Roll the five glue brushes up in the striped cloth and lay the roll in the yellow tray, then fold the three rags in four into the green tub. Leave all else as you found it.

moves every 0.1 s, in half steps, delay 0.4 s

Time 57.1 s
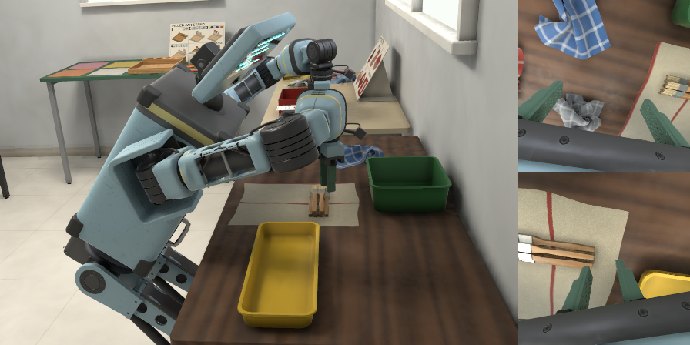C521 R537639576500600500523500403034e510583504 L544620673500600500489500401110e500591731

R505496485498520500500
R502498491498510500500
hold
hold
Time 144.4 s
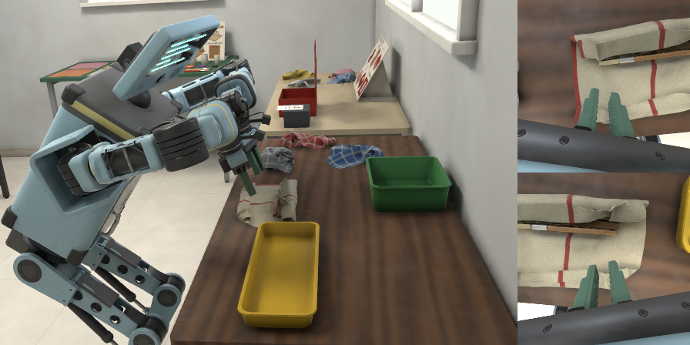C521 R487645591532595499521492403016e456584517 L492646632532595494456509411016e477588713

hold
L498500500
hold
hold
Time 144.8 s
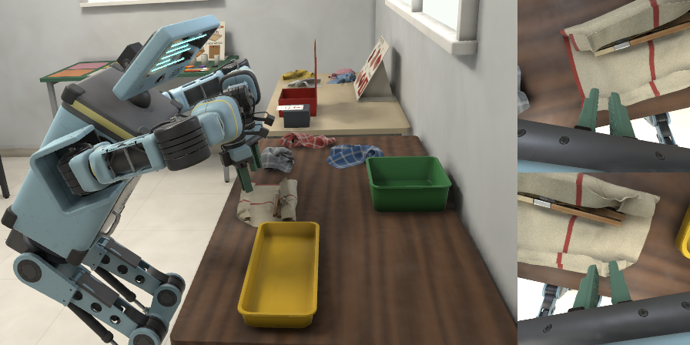C521 R484643592519598498537491408016e456584518 L489643633519598497442509419016e477587712

R500502498500506502524e499492504 L498504500500492502520
R497508497501512506500 L495510503501484504500
R493512497502520508500 L491516504500476508500
R491516496502526510500 L489518505498470511500
R491516496502528510500 L488520503498466511500e502504500
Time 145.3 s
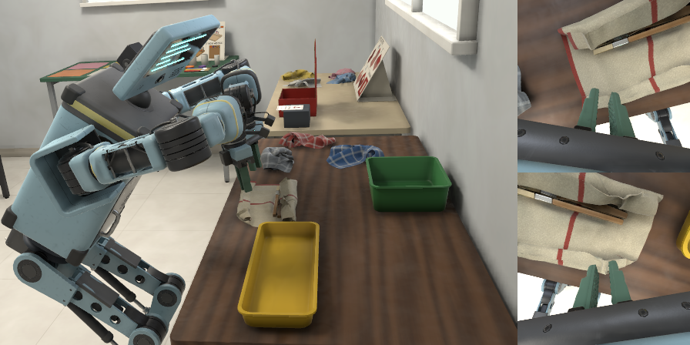C521 R484643592517598498539492408016e456585518 L489643633517598498441508420016e478588712

R493518496505528511500 L486520503498466511500e501504498
R493518497505528511500 L486520503498466511500e502508500
R493518497503528512500 L489520505498468511500e502510500
R493522497502524510500 L491524504498472511500
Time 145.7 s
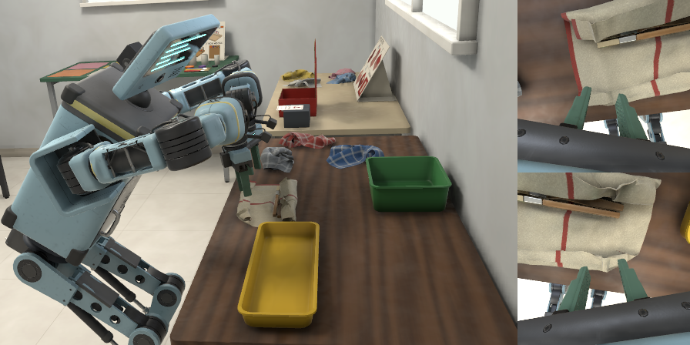C521 R483646591512599497526495404040e457585518 L487646634512599500455505411036e478589711

R493528497503518505500 L490528502500478508500
R496536499 L492534502499488504500
R498540500500502502500 L496536501
R500534500 L499532502
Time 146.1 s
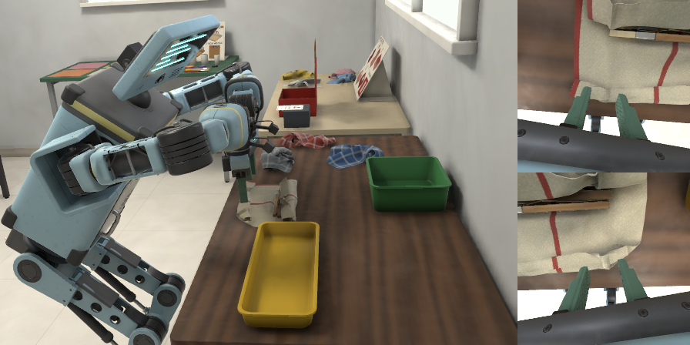C521 R481649590503600498505498400040e457587518 L484650634504600501478502402036e478590711

R500524500 L498524500
R498512500
hold
R500500500 L500500500
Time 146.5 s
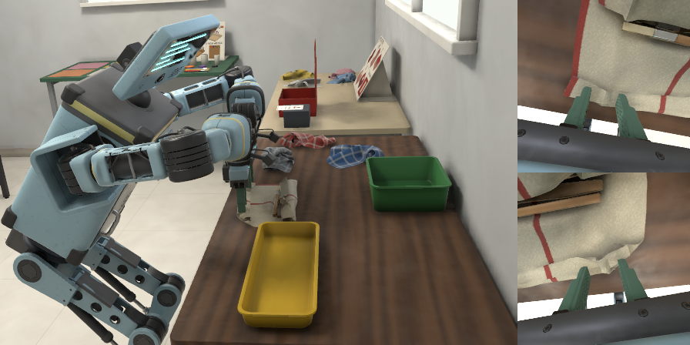C521 R480657590500600500497500400040e458592517 L483657635500600500489500401036e479594712

hold
hold
hold
R500500500500500500493 L500500500500500500493
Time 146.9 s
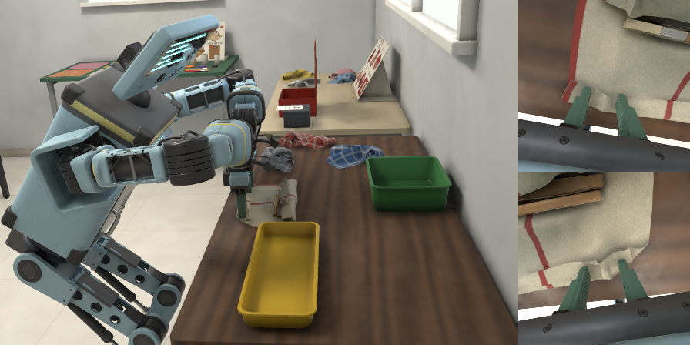C521 R480660590500600500497500400040e459593517 L483661635500600500488500401036e480596712

hold
R500500500500500500493 L500500500500500500493
R500500500500500500493
L500500500500500500493
R500500500500500500493
L500500500500500500493
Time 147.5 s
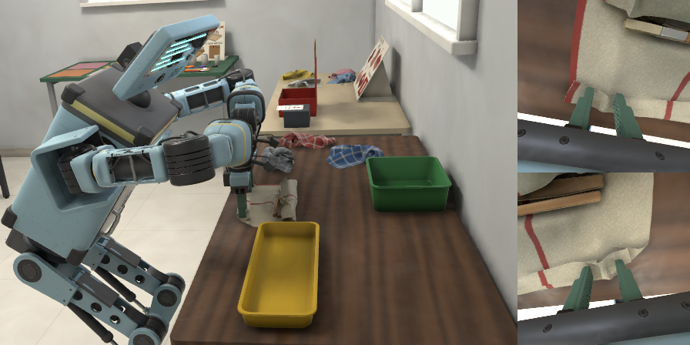C521 R480660590500600500497500400032e459593517 L483661635500600500488500401024e480596712

R500500500500500500493
L500500500500500500497
R500500500500500500496
L500502500502500500497
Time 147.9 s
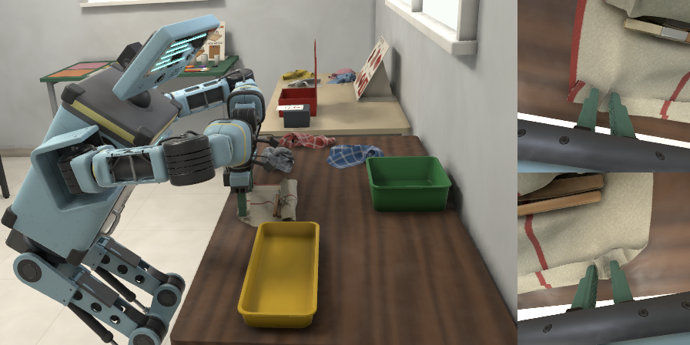C521 R480660590500600500497500400019e459593517 L483661635500600500488500401010e480596712

R500500500500500500497
L500502502500500500500
L500502502500500500504
hold
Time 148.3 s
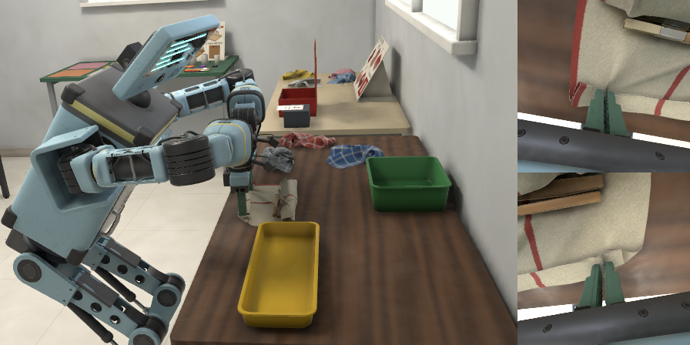C521 R480660590500600500497500400006e459593517 L483660635500600500488500401003e480596712

R500502498500500500497
hold
hold
R502500500498500500504
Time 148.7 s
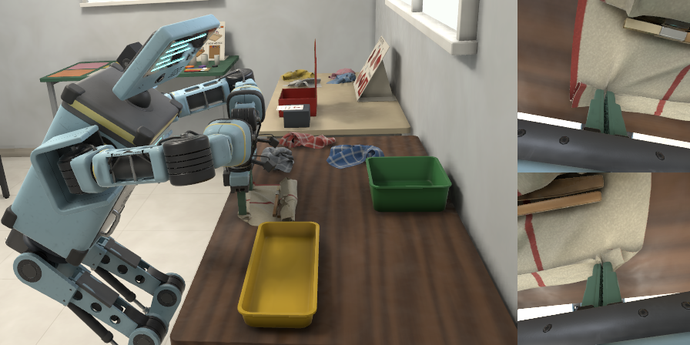C521 R480660590500600500497500400002e459593517 L483660635500600500488500401003e480596712

hold
hold
hold
hold
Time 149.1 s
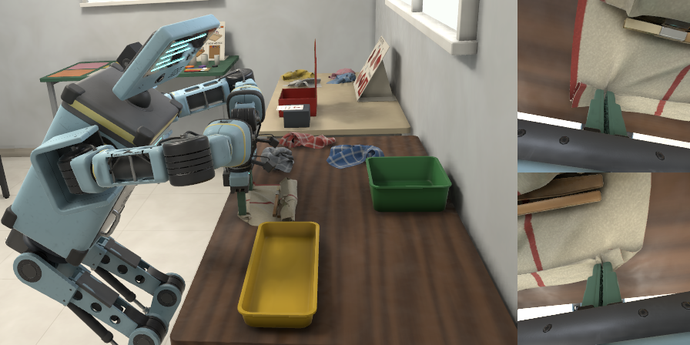C521 R480660590500600500497500400002e459594517 L483660635500600501488501401003e480596711

hold
R494494501500502498500 L496494501500500498500
R488486503501504496500 L490486500
R482478504501504494500e494480499 L485476499499500496500
R481472505499504494500e491470498 L484468500499500494500
R482466504499504496500 L485462499499500494500e492470502
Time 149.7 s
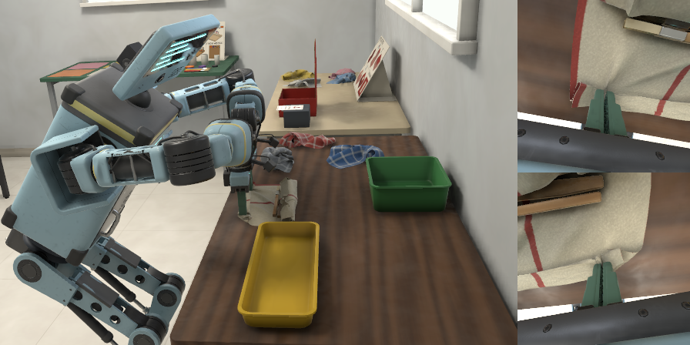C521 R480660590500600499497499400002e459593517 L483660635500600501489501401003e480596711

R489462505499502496500 L489460498
R499458502 L498458499500500498500
R504462501 L506460499
R512462499500500502500 L514462499500500502500
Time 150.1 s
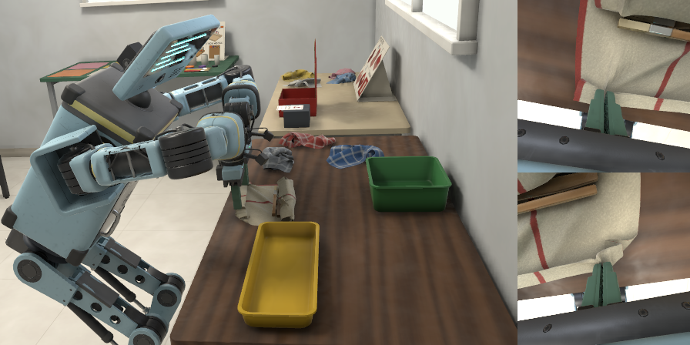C521 R476655591504600499494499400002e457589517 L479655635504600500489500401003e479593712

R518464498 L518464498
R524468496501500504500 L522468497501500504500
R528470495501500504500 L528470495501500504500
R528472497501500504500 L530472497501500504500
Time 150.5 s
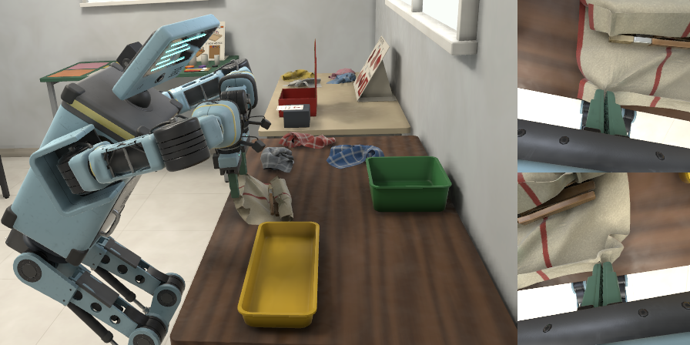C521 R476646591505600499494499400002e456585517 L480646634505600499489500401003e477588712

R530474497501500504500 L530474497501500504500
R532476497 L532476497
R535478494500500502500 L534478496500500502500
R536480496 L536480496e500490490
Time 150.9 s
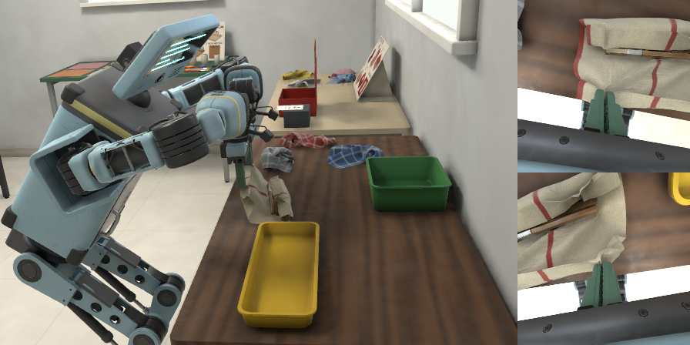C521 R482639590503600500493500400002e455583517 L485639634502600500489500401003e477586711

R534484496 L536484496
R530488497e502492510 L530486497
R522492497 L522490497
R512496499 L512496499
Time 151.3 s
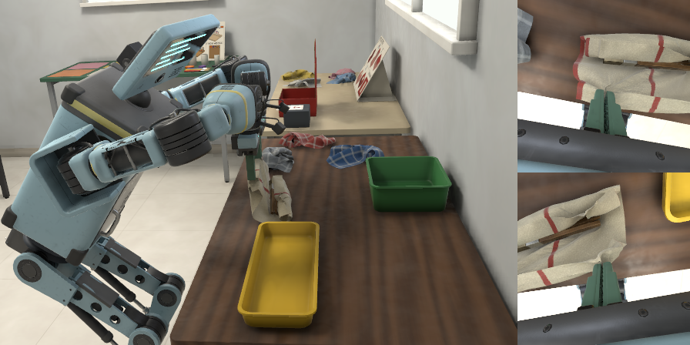C521 R489634589500600500493500400002e456582519 L492634633500600500489500401003e478585709

hold
R500500500
hold
hold
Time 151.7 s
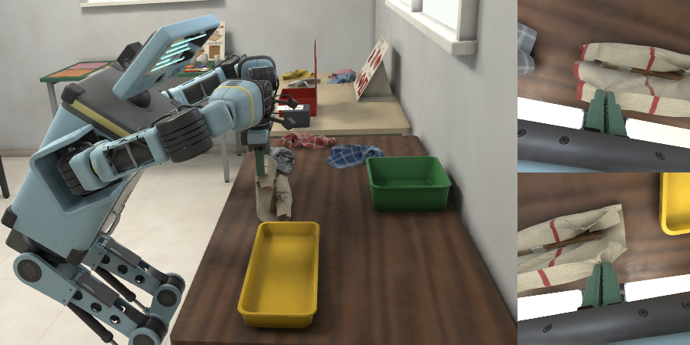C521 R494632589500600500493500400002e457581521 L498631632500600500489500401003e478583707

R508500498 L506500499
R516500498 L514500499
R526500498 L524500496
R532500497 L532500495
R536500496 L534500494
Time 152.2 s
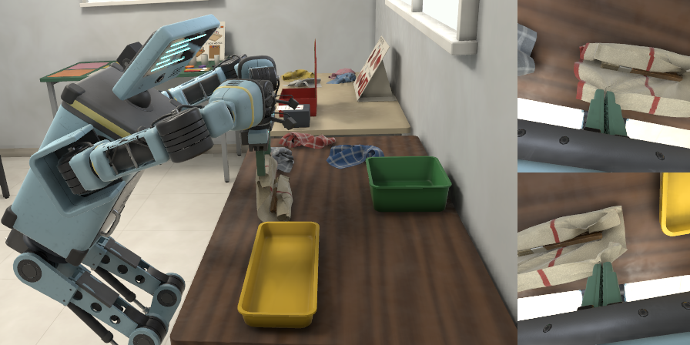C521 R495632589500600500494500400002e457581522 L498631632500600500489500401003e478583707

R536502496 L534502496
R536506496 L532506497
R536510496 L534510496
R534514496 L534512496
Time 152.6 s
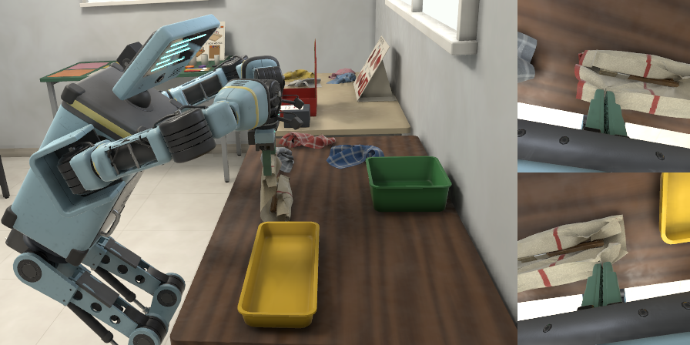C521 R500632588500600500494500400002e458582523 L503631632500600500488500401003e479584705

R532516497 L532516497
R530518495e510508514 L530518497
R530520495e510506516 L530520497
R528522497 L528522497
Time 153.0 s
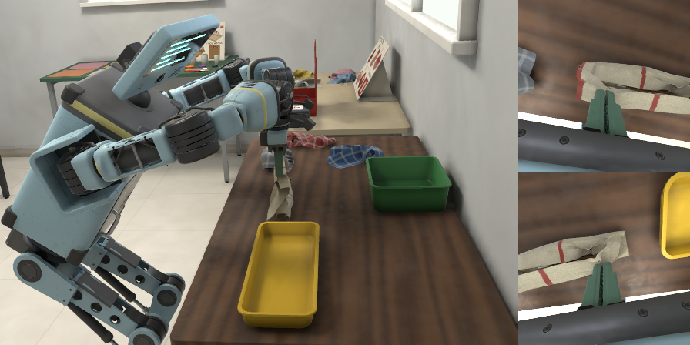C521 R507633587500600500493500400002e461584526 L510632631500600500489500401003e480586702

R526526498 L524526496
R522530497 L522528497e503510493
R520530497 L520530497e504510491
R518530498 L518530498e504516493
